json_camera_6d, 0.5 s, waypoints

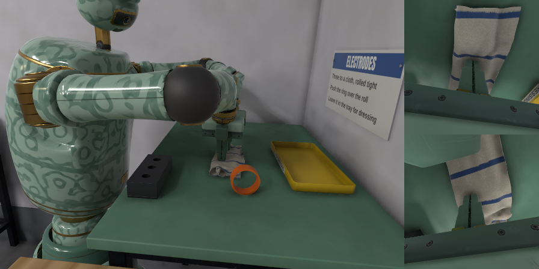R 58 64 781, 0 89 46, 98 8 -16, 2. L 79 39 861, -5 99 13, 98 7 -16, 1. Base. Camera 1184, 3 -95 -30
{"right": {"position": [0.058, 0.064, 0.781], "rotation": [0.176, -0.456, 0.872, 0.984, 0.083, -0.155], "gripper": 0.002}, "left": {"position": [0.079, 0.039, 0.861], "rotation": [0.168, -0.125, 0.978, 0.985, 0.071, -0.160], "gripper": 0.001}, "base": [0.000, 0.000, 0.000]}

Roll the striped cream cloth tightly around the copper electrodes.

{"right": {"position": [0.089, 0.066, 0.776], "rotation": [0.175, -0.459, 0.871, 0.985, 0.081, -0.156], "gripper": 0.006}, "left": {"position": [0.110, 0.041, 0.857], "rotation": [0.167, -0.124, 0.978, 0.985, 0.067, -0.159], "gripper": 0.006}, "base": [0.000, 0.000, 0.000]}
